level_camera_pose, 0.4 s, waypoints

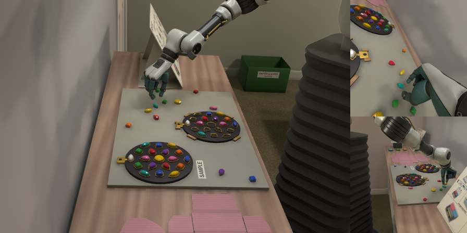R -28 650 1329, 0 100 0, -75 0 -66, 13, tips 15 27 125, 15 67 126, 6 44 74, -10 40 66, -21 39 59. Base. Camera 1510, 3 49 87, 100 -6 0
R493662582500600500425500434013t500500500i500500500m500500500r500500500l500500500 B500500500

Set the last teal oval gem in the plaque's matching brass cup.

R492670580500600500426500433013t500500499i501500499
